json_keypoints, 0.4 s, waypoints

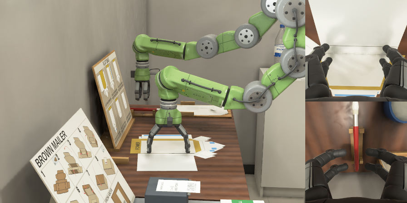R 638 -352 76, -1 1 -100, -1 100 1, 36, tips 18 -26 131, 18 26 131, -18 26 131, -18 -26 131. L 483 159 25, 0 0 -100, 99 11 0, 120, tips 18 68 147, 18 -68 147, -18 -68 147, -18 68 147. Base. Camera 359 1881 617, 10 -97 -24, -99 -10 0
{"right": {"points": [638.8, -352.6, 196.0, 638.2, -380.0, 75.8, 637.8, -323.8, 76.1], "thumb": [18.4, -26.0, 130.7], "index": [18.4, 26.1, 130.9], "middle": [-18.4, 25.9, 130.7], "ring": [-18.4, -26.0, 130.7]}, "left": {"points": [483.6, 159.2, 144.6, 553.1, 166.7, 24.6, 413.8, 151.3, 24.7], "thumb": [18.2, 67.9, 146.9], "index": [18.4, -68.3, 146.6], "middle": [-18.4, -67.9, 146.9], "ring": [-18.4, 68.0, 147.0]}, "base": [0.0, 0.0, 0.000]}

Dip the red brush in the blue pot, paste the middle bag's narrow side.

{"right": {"points": [637.6, -352.5, 195.9, 638.0, -380.1, 75.8, 637.6, -323.8, 76.0], "thumb": [18.4, -25.9, 130.7], "index": [18.4, 26.9, 130.6], "middle": [-18.4, 25.9, 131.4], "ring": [-18.4, -26.6, 130.9]}, "left": {"points": [483.0, 159.4, 132.5, 552.4, 166.6, 12.3, 413.1, 151.2, 12.6], "thumb": [18.1, 67.8, 146.9], "index": [18.4, -68.3, 146.7], "middle": [-18.4, -68.4, 147.0], "ring": [-18.4, 67.9, 147.1]}, "base": [0.1, 0.0, 0.000]}
